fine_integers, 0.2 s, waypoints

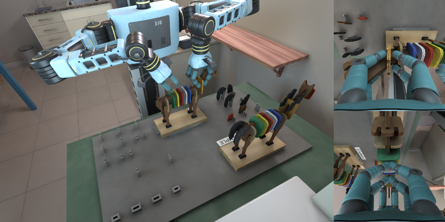R 409 -26 1026, 0 53 -85, -100 0 0, 0, tips 18 -4 129, 19 5 129, -19 3 129, -19 -6 129. L 411 90 1013, -1 4 -100, -1 -100 -4, 11, tips 19 13 130, 19 -14 131, -19 -14 131, -19 14 131. Base. Camera 922 -252 1419, -69 25 -68, 40 91 -7
40920,-2596,102603,-19099,19053,5484,0,1839,-382,12915,1857,528,12946,-1857,299,12938,-1857,-623,12934,41086,8955,101314,-31005,126,228,1101,1860,1328,13031,1857,-1393,13051,-1857,-1381,13066,-1857,1373,13052,0,0,0

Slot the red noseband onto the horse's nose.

40943,-2593,102469,-19103,19056,5475,0,1826,1639,11728,1857,-2575,10766,-1857,-2602,10762,-1857,2401,10858,41112,8957,101286,-31007,123,231,1415,1860,1528,13131,1857,-1516,13150,-1857,-1480,13066,-1857,1480,13049,0,-2,1
